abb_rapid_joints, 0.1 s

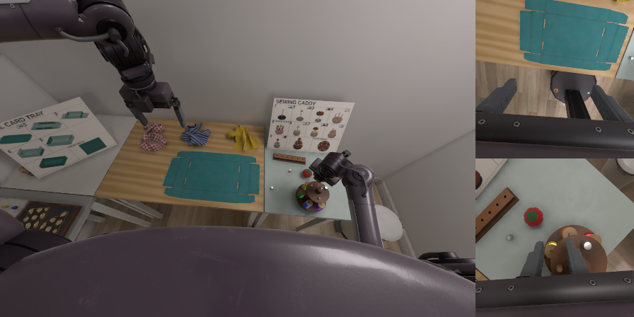R joints -6 19 10 104 -52 -82 94, 446 -352 165, 24 -24 -94, -72 -69 0, 31. L joints 139 45 -131 108 -77 30 145, 462 250 463, 0 0 -100, 0 -100 0, 110. Torso joints 875. Base. Camera 123 5 821, 52 2 -85, 5 -100 0
T_ROB_R: MoveAbsJ [-6.4,18.7,9.8,104.1,-52.3,-81.5,93.7], vmax, fine, tool0;
T_ROB_R: g_MoveTo 31.1;
T_ROB_L: MoveAbsJ [138.8,44.7,-131.1,108.2,-76.6,29.8,144.8], vmax, fine, tool0;
T_ROB_L: g_MoveTo 110.0;
Set_torso [875.1];
Set_base [0.0,0.0,0.0];

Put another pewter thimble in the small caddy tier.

T_ROB_R: MoveAbsJ [-1.6,24.9,-0.8,97.4,-48.3,-74.3,91.3], vmax, fine, tool0;
T_ROB_L: MoveAbsJ [138.9,44.8,-131.1,108.4,-76.7,29.8,144.9], vmax, fine, tool0;
Set_base [0.0,-0.2,0.0];
